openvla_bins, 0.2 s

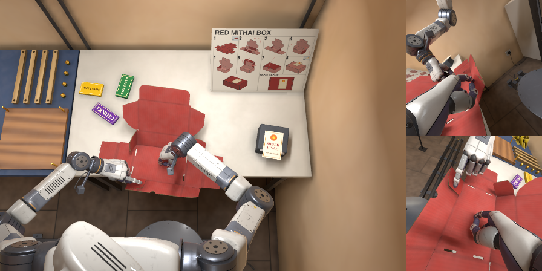R -116 121 1382, 26 50 83, -89 -22 41, 0, tips 33 78 95, 29 110 121, 5 40 64, -10 37 58, -22 38 54. L -316 174 1371, 21 31 93, -97 -6 24, 0, tips 32 -78 95, 29 -112 120, 6 -40 64, -10 -38 59, -22 -38 55. Base. Camera 2188, 0 -29 -96

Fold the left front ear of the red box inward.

128 128 128 128 128 128 0 128 128 128 128 128 128 128 128 128 128 128 128 128 128 128 128 128 128 128 128 128 0 128 128 128 128 130 129 128 128 128 128 128 128 128 128 128 128 128 128
